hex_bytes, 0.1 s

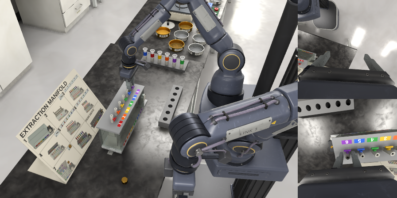R -85 927 1001, 0 100 0, -34 0 -94, 26. L 82 683 352, 0 100 0, -8 0 -100, 110. Base. Camera 1115, 0 71 70, 100 0 0

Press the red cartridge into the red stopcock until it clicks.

800800800800800800C39800800800800800800000800800800
